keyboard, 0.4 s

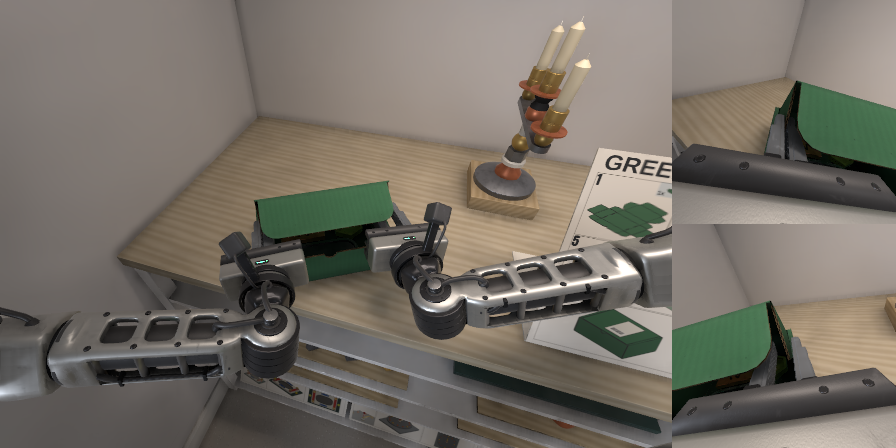R 84 370 389, -18 17 97, 98 4 18, 22. L -121 366 344, -23 16 96, 97 -4 24, 2. Base. Head -12 46. Camera 483, 0 72 70, 100 0 0

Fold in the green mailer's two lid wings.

R> d6 r3 s23 i1 L> x2
